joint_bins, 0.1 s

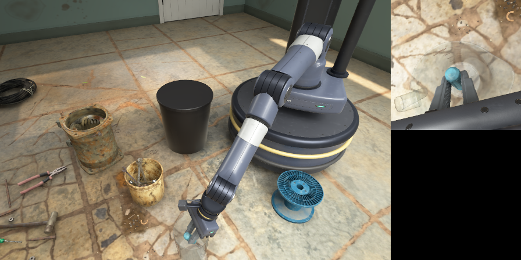R joints 17 101 22 -23 36 46, 725 -257 115, 29 -33 -90, -73 -68 1, 19. Torso joints 14. Camera 1074 -112 889, -72 -26 -64, -34 94 0

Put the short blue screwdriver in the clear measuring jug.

128 130 126 128 129 128 1 128
